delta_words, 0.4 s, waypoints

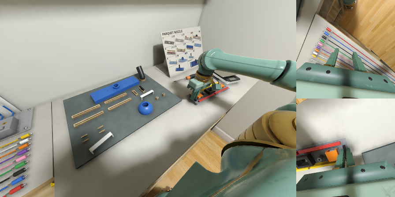R 250 375 393, 0 100 0, -88 -1 -47, 7. L -470 245 -45, 0 100 0, -51 0 -86, 43. Base. Head -37 44. Camera 403, 0 70 72, 100 0 0

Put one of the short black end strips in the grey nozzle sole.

R right 1 up 4 near 1 tipaway 0 close 7 L near 1 tipaway 0 B500500500
